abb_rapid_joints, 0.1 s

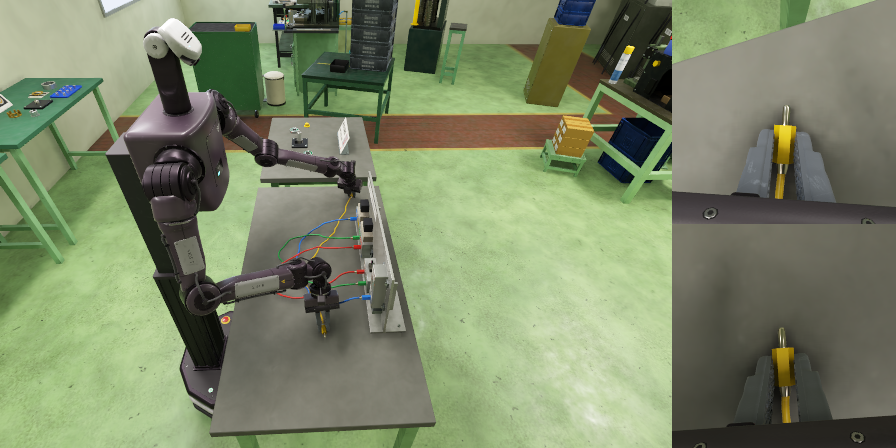R joints 4 25 -32 88 8 -89 105, 438 -276 15, 6 -42 -90, -99 -13 0, 15. L joints 29 23 -12 45 -4 -62 72, 595 473 15, 17 39 -90, 92 -40 0, 15. Torso joints 910. Base. Camera 428 -965 1060, 5 76 -65, 100 -5 2
T_ROB_R: MoveAbsJ [4.0,24.7,-32.0,88.5,8.0,-88.7,105.5], vmax, fine, tool0;
T_ROB_R: g_MoveTo 15.5;
T_ROB_L: MoveAbsJ [28.9,22.7,-11.7,45.1,-4.1,-61.5,72.1], vmax, fine, tool0;
T_ROB_L: g_MoveTo 15.4;
Set_torso [910.2];
Set_base [0.0,0.0,0.0];

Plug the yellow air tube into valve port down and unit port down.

T_ROB_R: MoveAbsJ [3.8,24.9,-31.9,89.2,7.8,-88.9,105.2], vmax, fine, tool0;
T_ROB_R: g_MoveTo 0.5;
T_ROB_L: MoveAbsJ [28.8,22.8,-11.6,45.7,-4.3,-62.0,72.0], vmax, fine, tool0;
T_ROB_L: g_MoveTo 0.4;
